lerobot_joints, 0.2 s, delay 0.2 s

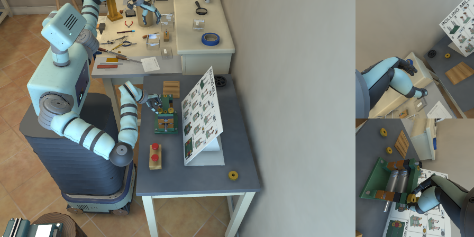R joints 73 41 -58 129 68 -105 56, 461 -29 163, 45 -27 -85, 50 86 0, 12, tips 9 22 104, 14 55 105, 6 38 53. L joints 114 118 -71 123 128 -100 74, 397 394 382, 0 0 -100, -98 -18 0, 48, tips 13 -9 104, 17 -69 106, 4 -70 105. Torso joints 205. Base. Camera 585 -910 1113, -3 66 -75, 100 4 0
{"right_j1.pos": 72.6, "right_j2.pos": 41.3, "right_j3.pos": -58.3, "right_j4.pos": 128.9, "right_j5.pos": 67.7, "right_j6.pos": -105.2, "right_j7.pos": 55.8, "right_grip.pos": 14, "right_thumb_x.pos": 9.2, "right_thumb_y.pos": 22.1, "right_thumb_z.pos": 104.2, "right_index_x.pos": 13.8, "right_index_y.pos": 54.6, "right_index_z.pos": 105.0, "right_middle_x.pos": 5.8, "right_middle_y.pos": 37.9, "right_middle_z.pos": 53.0, "left_j1.pos": 113.5, "left_j2.pos": 117.9, "left_j3.pos": -70.5, "left_j4.pos": 123.1, "left_j5.pos": 127.7, "left_j6.pos": -100.0, "left_j7.pos": 73.7, "left_grip.pos": 60, "left_thumb_x.pos": 12.7, "left_thumb_y.pos": -8.6, "left_thumb_z.pos": 104.4, "left_index_x.pos": 17.3, "left_index_y.pos": -69.4, "left_index_z.pos": 105.6, "left_middle_x.pos": 3.7, "left_middle_y.pos": -69.8, "left_middle_z.pos": 105.2, "t1.pos": 204.7, "forward.pos": 0.0, "left.pos": 0.0, "turn_left.pos": 0.0}

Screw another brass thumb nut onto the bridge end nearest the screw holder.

{"right_j1.pos": 73.5, "right_j2.pos": 40.4, "right_j3.pos": -59.0, "right_j4.pos": 128.5, "right_j5.pos": 69.0, "right_j6.pos": -109.8, "right_j7.pos": 61.9, "right_grip.pos": 0, "right_thumb_x.pos": 20.9, "right_thumb_y.pos": 61.0, "right_thumb_z.pos": 84.2, "right_index_x.pos": 20.0, "right_index_y.pos": 19.8, "right_index_z.pos": 85.0, "right_middle_x.pos": 5.8, "right_middle_y.pos": 38.0, "right_middle_z.pos": 53.0, "left_j1.pos": 113.5, "left_j2.pos": 117.4, "left_j3.pos": -70.3, "left_j4.pos": 123.1, "left_j5.pos": 127.7, "left_j6.pos": -100.4, "left_j7.pos": 74.4, "left_grip.pos": 60, "left_thumb_x.pos": 12.8, "left_thumb_y.pos": -8.7, "left_thumb_z.pos": 104.4, "left_index_x.pos": 17.3, "left_index_y.pos": -69.4, "left_index_z.pos": 105.6, "left_middle_x.pos": 3.7, "left_middle_y.pos": -69.9, "left_middle_z.pos": 105.2, "t1.pos": 204.7, "forward.pos": -0.1, "left.pos": 0.1, "turn_left.pos": 0.0}
